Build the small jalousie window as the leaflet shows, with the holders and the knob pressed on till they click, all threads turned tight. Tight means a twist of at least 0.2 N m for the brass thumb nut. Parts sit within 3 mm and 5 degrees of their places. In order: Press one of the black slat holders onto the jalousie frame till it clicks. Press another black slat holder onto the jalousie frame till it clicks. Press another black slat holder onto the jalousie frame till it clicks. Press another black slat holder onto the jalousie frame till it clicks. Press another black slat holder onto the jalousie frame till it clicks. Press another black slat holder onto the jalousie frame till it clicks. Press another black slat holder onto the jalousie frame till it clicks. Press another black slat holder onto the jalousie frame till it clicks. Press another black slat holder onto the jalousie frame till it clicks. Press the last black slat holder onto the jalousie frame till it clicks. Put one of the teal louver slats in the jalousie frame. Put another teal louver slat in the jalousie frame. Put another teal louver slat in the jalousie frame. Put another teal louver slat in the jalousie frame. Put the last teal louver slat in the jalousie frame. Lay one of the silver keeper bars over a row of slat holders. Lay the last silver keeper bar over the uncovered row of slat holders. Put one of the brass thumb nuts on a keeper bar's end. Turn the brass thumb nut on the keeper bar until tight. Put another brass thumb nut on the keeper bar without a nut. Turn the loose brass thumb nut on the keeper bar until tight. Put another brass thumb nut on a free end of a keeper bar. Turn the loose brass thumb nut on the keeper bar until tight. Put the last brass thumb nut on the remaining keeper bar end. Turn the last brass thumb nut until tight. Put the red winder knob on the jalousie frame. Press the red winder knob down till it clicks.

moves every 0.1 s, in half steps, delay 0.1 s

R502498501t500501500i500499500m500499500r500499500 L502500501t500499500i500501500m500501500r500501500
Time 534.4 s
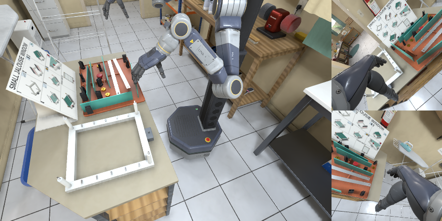C549 R430595512500600500401500485096t515488623i521606624m504606625r487607622l472604602e489588571 L483609393500600500599500515096t515512623i521394624m504394625r487393622l472396602e563611381

R519498511500492500500t500509501i500491501m500491500r500491500l500493504 L512516501501500498500t500491501i500509501m500509500r500509500l500507504
R549500523500482500500t500511501i500487501m500488500r500488500l500491505 L529540500501500496500t500489501i500512501m500512500r500512500l500509505
R574500537500472500500t500515501i500486501m500488500r500488500l501491504 L545562501500500493500t500485501i500514501m500512500r500512500l501509504
R590500545500466500500t500513500i500488500m500488500r500488500l501490504 L557578502499500490500t500487500i500512500m500512500r500512500l501510504e557546595
R588500544500466500500t500513500i500488500m500488500r500488500l500492503 L554578502501500491500t500487500i500512500m500512500r500512500l500509503e540548620
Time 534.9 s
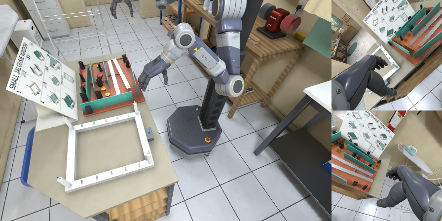C549 R441595517500600500405500470076t515501624i521591626m504594625r488594622l472595607e495592576 L490619393504600501599496515076t515499624i521408626m504406625r488406622l472405607e570617391

R564500533500474500500t500513500i500489500m500488500r500488500l500487502 L538558501500500493500t500487500i500511500m500512500r500512500l500513502e484552646
R542500521501484498500t500513500i500488500m500488500r500488500l500487501 L523538498t500487500i500512500m500512500r500512500l500514501e442544649
R531502516499488497500i500495500m500489500r500490500l500489500 L520534499502500494500t500499500i500503500m500504500r500506500l500506500e434524631
R529502514498486499500t500502500i500495500m500495500r500495500l500498499 L522534500502500494500t501484498i500509499m500504499r500506500l500504499
R533498515500486500500t500502500i500497500m500496500r500496500l500498500 L524534499502500494500t500498500i500503500m500504500r500504500l500502500
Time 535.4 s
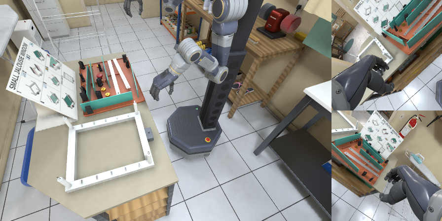C549 R456595525500600499413500450041t515519624i521576626m504575625r488576622l472577610e510600582 L499634393511599502598489515046t515483624i521423625m504421625r488422622l472421610e562628434

R538496516500488500500t500504499i500495499r500498500e528502516 L526530498499500494500t500497500m500505500r500504500l500503500e468492570
R541498518500486500500t500502500i500499500l500498500e537494527 L527536499499500494500t500499500i500501500m500501500e477488564
R564500530500476500500t501509498i500495499m500497499e567486544 L540562501500500493500t501478494i500512497m500504498e484482578
R587502543501466498500t500499500i500501500m500499500e595488549 L558590500502500489500t500501500i500501500m500501500e497476580
R586500540501466498500i500501500m500501500e595490537 L571606502502502487500i500497501e512476565
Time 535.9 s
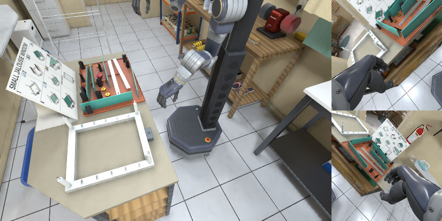C549 R468595531500600500422500437033t515524624i521571625m504572625r488574622l472576609e520599588 L507647393516599503598484515024t516468622i521433624m504426624r488426622l472424609e556625451

R568498531500474500500m500501500e573498517 L576614498501500484500
R539498517500484500500t500498501m500501500e540504505 L575616495501500484500i500497500
R514500504 L573616496503500485500e499490523
L572616497502500487500e513496509
L574614497500500486500e509500501
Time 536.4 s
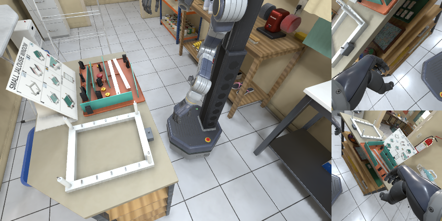C549 R480595537500600500434500425038t515520625i521573625m504573625r488574622l472576609e536599593 L530681393531595505594469514038t515480624i521427625m504426625r488426622l472424610e558620464

L573610498500500486500e498504492
L569604498502500487500e496508485
L554584498501500488500e497508483
L538560497500500493500
L522532500
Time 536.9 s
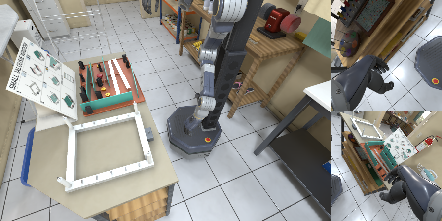C549 R480595537500600500434500425038t515520625i521573625m504573625r488574622l472576609e536599593 L546706393541591506590458513038t515480624i521427625m504426625r488426622l472424609e557622460

L508510498
hold
hold
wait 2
R504498498
R505498496
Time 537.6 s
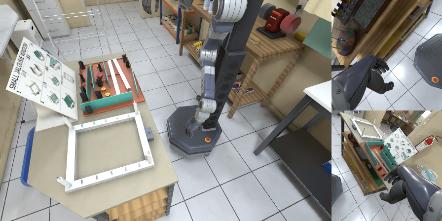C549 R480595537500600500434500425038t515520625i521573625m504573625r488574622l472576609e536599593 L547708393541591506590458514038t515480624i521427625m504426625r488426622l472424610e557622460

hold
hold
R503498499
B502503505
B505509514
L501502498501500498500 B509516526
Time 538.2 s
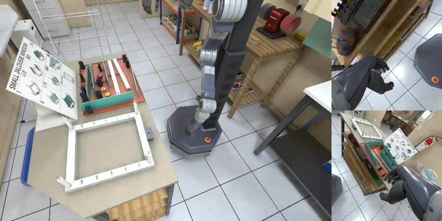C549 R480595536500600500435500424038t515520625i521573625m504573625r488574622l472576609e533599591 L548707392541591506590458515038t515480624i521427625m504426625r488426622l472424610e557622458

B512523537
B516530547
B519536556
B521540564
L501500499 B522544570
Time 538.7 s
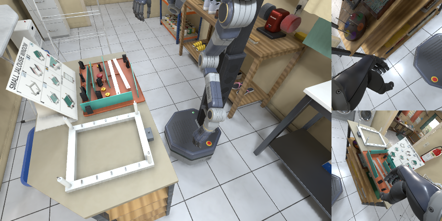C549 R467595502500600500449500414038t515520625i521573625m504573625r488574622l472576609e508598563 L559708373540591514586458529038t515480624i521427625m504426625r488426622l472424610e557622437

B523547574
B523548576
B523548577
B523547575
B523545572
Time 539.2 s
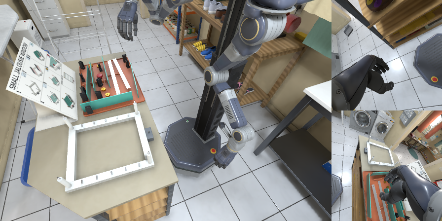C549 R460595443500600500475500403038t515520625i521573625m504573625r488574622l472576609e482599514 L584708345535591525574457552038t515480624i521427625m504426625r488426622l472424610e564622407

B521542567
B519538560
B517532551
B514526542
B511519532
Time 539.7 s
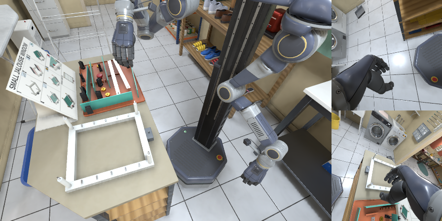C549 R466595399500600500497500400038t515520625i521573625m504573625r488574622l472576609e473599478 L608708330528591532561458567038t515480624i521427625m504426625r488426622l472424609e574622389

B507512520
B503505508
hold
hold
hold
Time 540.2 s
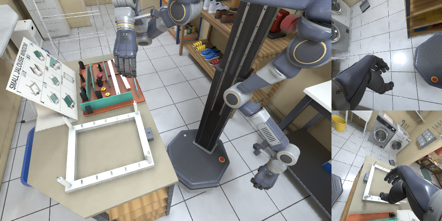C549 R469595387500600500503500400038t515520625i521573625m504573625r488574622l472576609e471598466 L616708327526591533556458571038t515480624i521427625m504426625r488426622l472424610e578622383

hold
hold
hold
hold
hold
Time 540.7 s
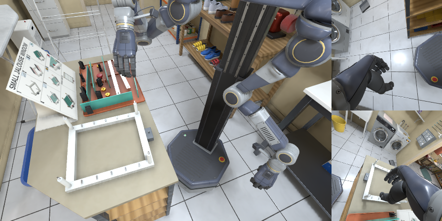C549 R469595386500600500503500400038t515520625i521573625m504573625r488574622l472576609e471599466 L616708327526591533556457571038t515480624i521427625m504426625r488426622l472424610e578622383

E499500
E486500
E461500
E429501
E397501
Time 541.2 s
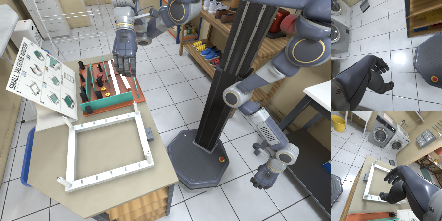C549 R469595387500600500503500400038t515520625i521573625m504573625r488574622l472576609e471599466 L616708327526591533556458571038t515480624i521427625m504426625r488426622l472424610e578622383

E372502
E357502
E354502
E363502
E383501
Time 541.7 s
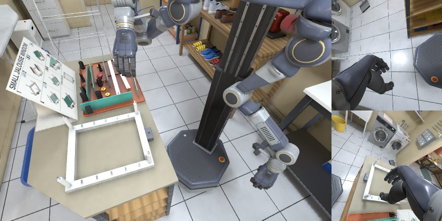C549 R469595387500600500503500400038t515520625i521573625m504573625r488574622l472576609e471599466 L616708327526591533556458571038t515480624i521427625m504426625r488426622l472424610e578622383

E413501
E448501
hold
hold
hold
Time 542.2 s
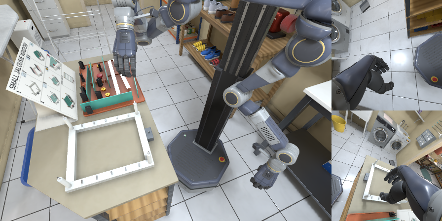C549 R469595387500600500503500400038t515520625i521573625m504573625r488574622l472576609e471599466 L616708327526591533556458571038t515480624i521427625m504426625r488426622l472424610e578622383

hold
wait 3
Rt500496500i500505501m500496498r500499499
Rt500487501i498516502m500483487r500487493l501494499
Rt500476500i496526500m501471467r501470476l504476490
Rt500472498i495526497m502476458r502468456l507463469
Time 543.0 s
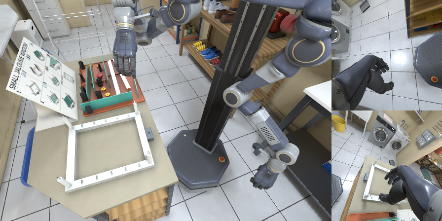C549 R469595387500600500503500400044t515513625i520583627m504562618r488566618l473573609e471599466 L616708327526591533556458571038t515480624i521427625m504426625r488426622l472424610e578622383

Rt500479497i496518496m502488464r501481457l505471458
Rt500488498i498508498r500496471l502487462
Rm500500492r501500490l500498482
Rr501500498l501500495
Rr501500498l501500498
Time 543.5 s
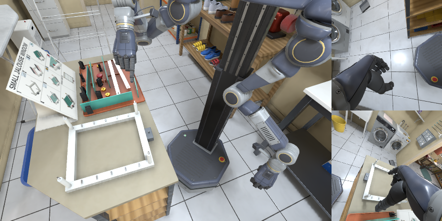C549 R469595387500600500503500400072t515487623i516606624m506544575r490540570l478538563e471599466 L616708327526591533556458571038t515480624i521427625m504426625r488426622l472424610e578622383

R494506501500506502500t500511502i499494502r500500496l500501496
R471522504501518504500t500512502i499489502l500501497
R445540504501532506500t500512501i500488501
R420558504501544508500t500511500i500489500r500500499
R406568506503552509500t500509499i500491499
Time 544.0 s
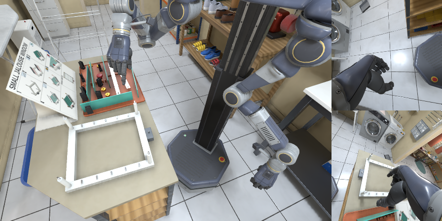C549 R457604387496600501481500402051t515502625i515592626m506544575r490540567l479539560e478604466 L616708327526591533556458571038t515480624i521427625m504426625r488426622l472424610e578622383

R402570507504556511500t500511500i500489500e537530494
R400572507504558511500t500512500i500488500e528526488
R398572506504558511500t500512500i500488500
R398572504506556511500t500502500i500497500
R398572502508556511500t501518497i502481497m500500498r500500498l500500498
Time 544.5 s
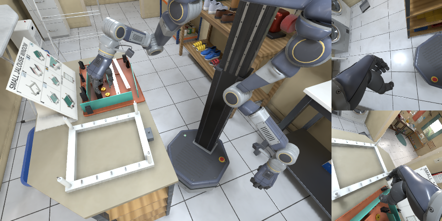C549 R432622389492599508438501422029t515517625i515577625m506544574r490540566l479539560e484611463 L616708327526591533556458571038t515480624i521427625m504426625r488426622l472424610e578622383

R398572502509558509500t500502500i500497500m501500500r500500499l500500499
R400570503507556509500t500502500r500500501e469500463
R412564505507548509500i499506501m500500501r500500501l500500501
R441554505505534507500
R467540501501520504500
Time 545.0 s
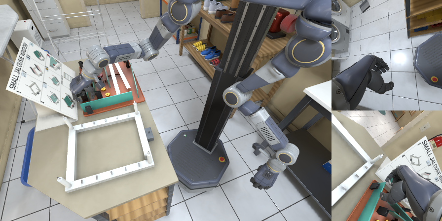C549 R405642391493598521408501462023t515520624i515573625m506544574r490540566l478539559e477612452 L616708327526591533556458571038t515480624i521427625m504426625r488426622l472424610e578622383

R488520500
R500502500500502502500
hold
hold
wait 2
R504524501500492502500
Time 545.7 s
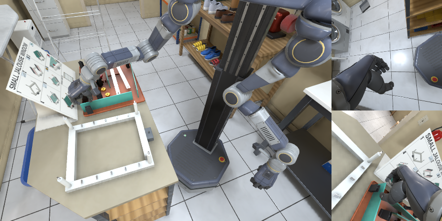C549 R403645391492597521406500466023t515520624i515573625m506544574r490540566l478539560e477613450 L616708327526591533556458571038t515480624i521427625m504426625r488426622l472424610e578622383

R506548501500484502500
R506552501500488500500
R504542501e512504502
R502524500
hold
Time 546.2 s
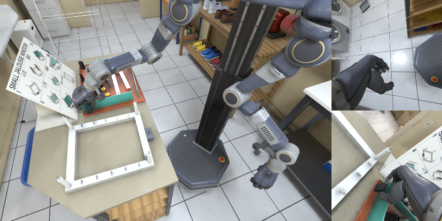C549 R403656391491597520409500458023t515520624i515573625m506544574r490540566l478539560e482615451 L616708327526591533556458571038t515480624i521427625m504426625r488426622l472424610e578622383

hold
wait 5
Rt500506500i500496500
hold
Ri500496500
Rt500504500i500495500
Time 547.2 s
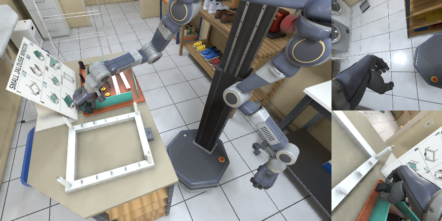C549 R403656391491597520409500459017t515525624i515570625m506544574r490540566l478539560e482615451 L616708327526591533556458571038t515480624i521427625m504426625r488426622l472424610e578622383

Rt500504500
Rt500504500i500495500
Rt500504500i500495500
Rt500501500i500499500
Rt501507498i501492498m500500499r500500499l501500499
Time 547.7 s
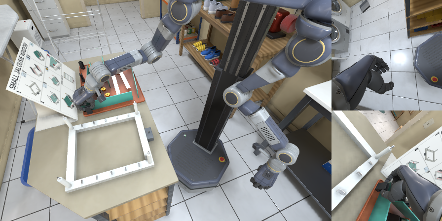C549 R403656391491597520409500459011t515528625i515566626m506544574r490540566l478539560e482615451 L616708327526591533556458571038t515480624i521427625m504426625r488426622l472424610e578622383

R502498500t501515495i502485495m500500497r500500497l501500497
Rt502520493i503481493
Rm500500497r500500497
Rt502519494i503481494m500500497r500500497l501500498
Rt501516495i501484495m500500497l501501498
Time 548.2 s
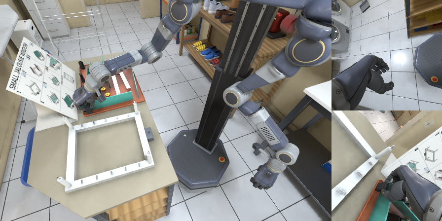C549 R403656391491597520409500459009t515530624i516564625m506544571r490540563l479539557e482615451 L616708327526591533556458571038t515480624i521427625m504426625r488426622l472424610e578622383

Rt501510497i500490497m500500497r500500497l501501498
Rt501508498i500492498m500500497r500500497l500500498
Rm500500497l500500498
R502480500t501514496i502487496m500500497r500501497l500500498
R502448500t502518494i503482494m500500497l500501498
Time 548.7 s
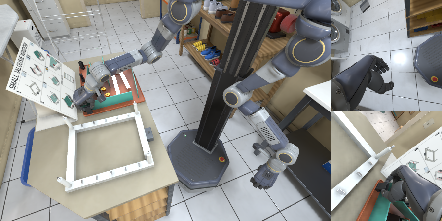C549 R403656391491597520409500459010t515530624i515565625m506544566r490540559l479540553e482615451 L616708327526591533556458571038t515480624i521427625m504426625r488426622l472424610e578622383

R503428492500484500500t502519494i503481494m500501498
R503426478500458500500m500501498r500501499
R501446466500434500500l500501499e463460531
R501478458500416500500t502521494i503480493r499501499
R499500453500408500500t502525491i504476490r499501499
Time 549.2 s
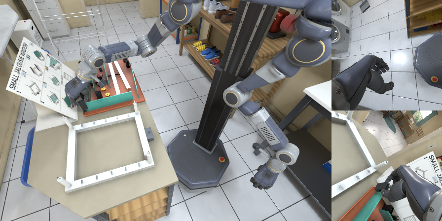C549 R403640383482597515437500422009t515530624i515564625m506545563r490541557l478541551e473606457 L616708327526591533556458571038t515480624i521427625m504426625r488426622l472424610e578622383

R497504451500406500500t503528489i505472488
R497504451500406500500t504532486i506468485r500502499
R497506453498406500500t505535483i507466483
R498510459498420500500t505538481i506462480
R501520470498444500500
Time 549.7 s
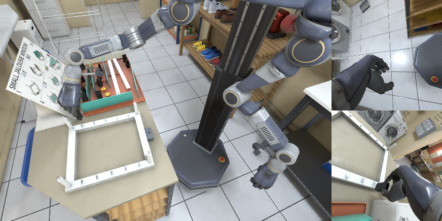C549 R401642370477597497516501401008t515532624i516564625m506545563r490543556l478542551e460596451 L616708327526591533556458571038t515480624i521427625m504426625r488426622l472424610e578622383

R503520482498468500500
R503510494
Rt504531486i505468485
R504498503500500500500t503523491i503475490m500501498r500501499l500501499
Rt502516495i502482494
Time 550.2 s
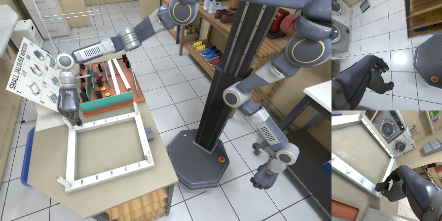C549 R401645368478597493530500405008t515532624i516564625m506545563r490543556l478542551e458595446 L616708327526591533556458571038t515480624i521427625m504426625r488426622l472424610e578622383

Rm500500499r500500499
Rt502518494m500500501
hold
hold
R504512501502504498500
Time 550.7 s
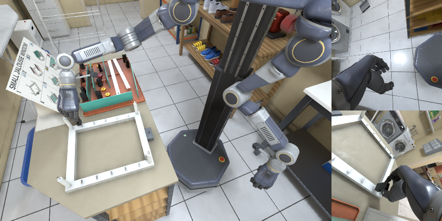C549 R401645368479597493530500405009t515531624i515564625m506546562r490543555l478543550e458595446 L616708327526591533556458571038t515480624i521427625m504426625r488426622l472424609e578622383

R504526503503506496500
R504526501502504498500
R502518500
hold
R504504503t503520494i504480493r500500501l500499501
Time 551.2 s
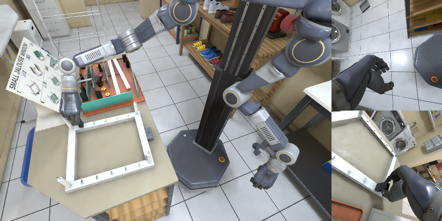C549 R401650368480598495527501404009t515531624i515564625m506546562r490543555l478543550e459597445 L616708327526591533556458571038t515480624i521427625m504426625r488426622l472424610e578622383

Rt503524491i504476490
Rt504528489i505472488
R502506502t505534485i506467484
R503512505t505537482i507464482l501500500
R503520507t506539481i508463481
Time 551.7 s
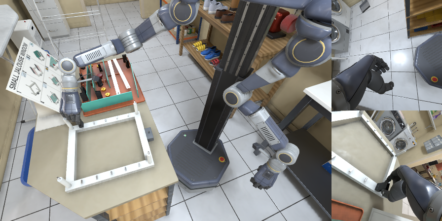C549 R402651368479598495527501404008t514531624i515564625m506546562r490543556l478542551e459597445 L616708327526591533556458571038t515480624i521427625m504426625r488426622l472424610e578622383

R502526510t506538481i507463480
R500532514e504504503
R500530514
hold
hold
